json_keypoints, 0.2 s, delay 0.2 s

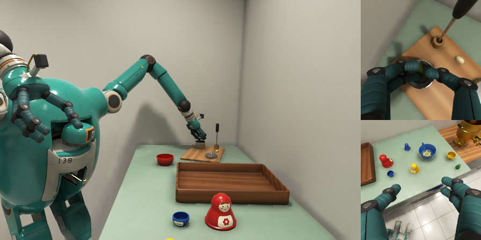R 465 -249 304, 68 19 -71, 26 -97 -1, 79, tips 0 -49 145, 12 47 147, -12 47 147. L 286 724 67, 25 47 -85, 89 -46 1, 8, tips 0 15 129, 12 -10 130, -12 -10 131. Base. Camera 944 -537 404, -53 83 -16, 84 54 2
{"right": {"points": [384.0, -271.6, 389.5, 452.7, -201.5, 304.6, 478.2, -297.1, 303.9], "thumb": [0.0, -48.6, 145.4], "index": [11.5, 47.5, 146.6], "middle": [-11.5, 47.5, 146.6]}, "left": {"points": [255.9, 667.6, 168.4, 298.3, 717.2, 66.8, 273.9, 730.0, 66.6], "thumb": [0.0, 14.9, 129.0], "index": [11.5, -10.0, 130.5], "middle": [-11.5, -9.7, 130.5]}, "base": [0.0, 0.0, 0.000]}

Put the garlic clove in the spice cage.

{"right": {"points": [384.0, -271.6, 389.5, 452.6, -201.2, 304.6, 478.3, -297.4, 303.9], "thumb": [0.0, -48.9, 145.4], "index": [11.5, 47.9, 146.6], "middle": [-11.5, 47.9, 146.6]}, "left": {"points": [265.4, 668.7, 190.9, 315.6, 710.2, 86.9, 270.0, 733.1, 86.6], "thumb": [0.0, 25.4, 130.0], "index": [11.5, -23.3, 130.4], "middle": [-11.5, -23.2, 130.5]}, "base": [-0.1, -0.1, 0.000]}
